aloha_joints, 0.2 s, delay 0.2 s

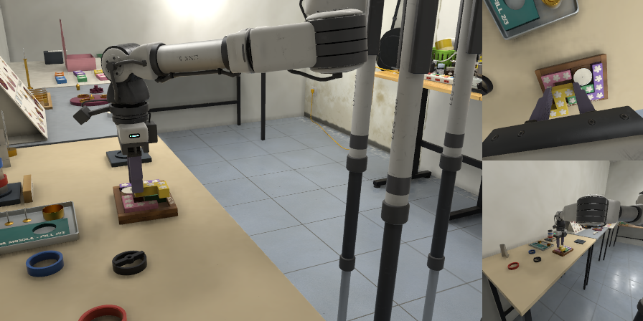R joints -83 93 96 107 89 83 140, 660 243 61, 1 0 -100, 28 -96 0, 41. Torso joints 630. Base. Camera 482 1067 392, -3 -94 -33, -100 3 -1
[-1.455, 1.629, 1.681, 1.869, 1.548, 1.443, 2.445, 0.37, 0.630, 0.000, 0.000, 0.000]

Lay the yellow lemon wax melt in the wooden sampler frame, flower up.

[-1.448, 1.624, 1.689, 1.866, 1.556, 1.438, 2.440, 0.34, 0.630, 0.000, 0.000, 0.000]
